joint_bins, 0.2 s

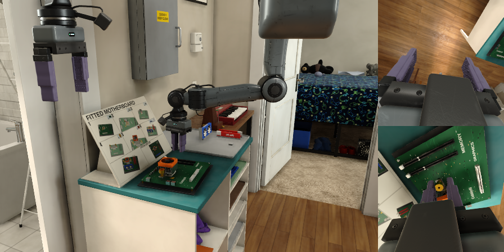R joints -6 1 -15 94 17 -88 106, 388 -174 884, 0 0 -100, -95 32 0, 25. L joints 127 63 -133 105 -77 13 127, 450 419 1219, 0 0 -100, 0 -100 0, 94. Torso joints 630. Base. Camera 65 946 1321, 23 -93 -28, -97 -24 0

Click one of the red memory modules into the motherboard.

117 126 152 139 133 129 124 50 128 128 128 128 128 128 128 255 128 128 128 128
